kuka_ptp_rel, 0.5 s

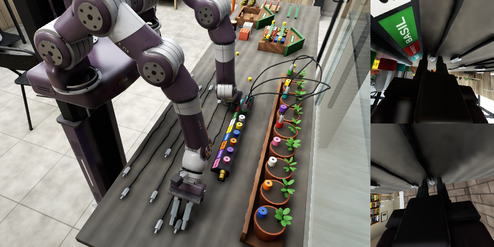R joints -5 53 66 48 -73 48 -18, 409 -318 20, 1 -71 -71, 100 1 0, 25. L joints -9 59 50 63 -73 46 -11, 408 287 21, 1 70 -72, -100 1 0, 25. Torso joints 883. Base. Camera 558 -637 742, -27 67 -69, 93 37 0

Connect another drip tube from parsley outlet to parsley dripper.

R: PTP_REL {A1 -0.05, A2 0.13, A3 -0.18, A4 -0.03, A5 0.24, A6 0.09, A7 -0.21}
R: GRIP(0.0)
L: PTP_REL {A1 0.02, A2 -0.02, A3 0.04, A4 0.07, A5 0.03, A6 0.03, A7 -0.03}
L: GRIP(0.0)
